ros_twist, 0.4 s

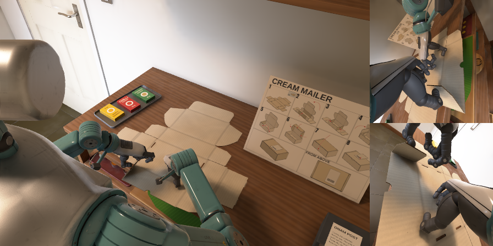R 439 -44 -1, 0 0 -100, 64 76 0, 30, tips 16 16 107, 16 77 108, 6 44 74. L 395 65 55, 17 1 -98, -63 77 -10, 29, tips 16 -17 107, 16 -78 107, 6 -44 74. Base. Camera -75 -425 847, 63 39 -68, 50 -86 -3

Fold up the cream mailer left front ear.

right_twist: {linear: {x: 0.000, y: 0.000, z: 0.000}, angular: {x: 0.00, y: 0.00, z: 0.00}}
right_gripper: {position: 0.032}
right_thumb: {thumb_x: 0.000, thumb_y: 0.000, thumb_z: 0.000}
right_index: {index_x: 0.000, index_y: 0.000, index_z: 0.000}
right_middle: {middle_x: 0.000, middle_y: 0.000, middle_z: 0.000}
left_twist: {linear: {x: 0.002, y: -0.032, z: -0.079}, angular: {x: 0.00, y: 0.00, z: 0.20}}
left_gripper: {position: 0.029}
left_thumb: {thumb_x: 0.000, thumb_y: 0.000, thumb_z: 0.000}
left_index: {index_x: 0.000, index_y: 0.000, index_z: 0.000}
left_middle: {middle_x: 0.000, middle_y: 0.000, middle_z: 0.000}
cmd_vel: {linear: {x: 0.000, y: 0.000}, angular: {z: 0.000}}
